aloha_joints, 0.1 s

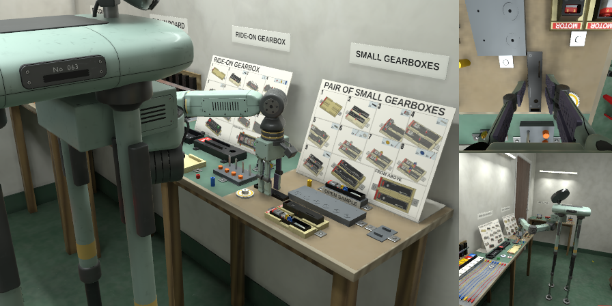R joints -68 91 84 123 86 94 35, 629 46 25, 0 0 -100, -100 0 0, 36. Torso joints 615. Base. Camera -261 -836 628, 59 71 -37, 77 -64 -1
[-1.182, 1.584, 1.474, 2.139, 1.504, 1.645, 0.616, 0.30, 0.615, 0.000, 0.000, 0.000]

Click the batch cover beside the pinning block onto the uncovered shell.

[-1.182, 1.580, 1.483, 2.139, 1.513, 1.640, 0.617, 0.30, 0.615, 0.000, 0.000, 0.000]
